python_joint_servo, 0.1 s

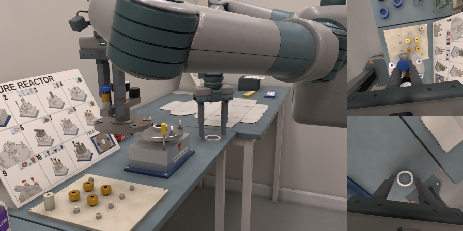R joints 109 22 -123 134 -95 60 -19, 406 -87 27, 0 0 -100, -79 -62 0, 70. L joints 106 68 -88 118 -77 102 -39, 486 393 217, 0 0 -100, 100 0 0, 22. Torso joints 630. Base. Camera 42 1028 414, 40 -88 -27, -91 -41 -2
right.servo_j([1.897, 0.379, -2.143, 2.341, -1.663, 1.047, -0.336])
right.gripper.move(0.070)
left.servo_j([1.852, 1.194, -1.530, 2.061, -1.340, 1.785, -0.674])
left.gripper.move(0.022)
torso.move(0.630)
base.move(0.000, 0.000, 0.000)

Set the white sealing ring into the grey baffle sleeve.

right.servo_j([1.871, 0.373, -2.155, 2.335, -1.697, 1.045, -0.321])
left.servo_j([1.856, 1.197, -1.525, 2.056, -1.328, 1.783, -0.679])
left.gripper.move(0.000)
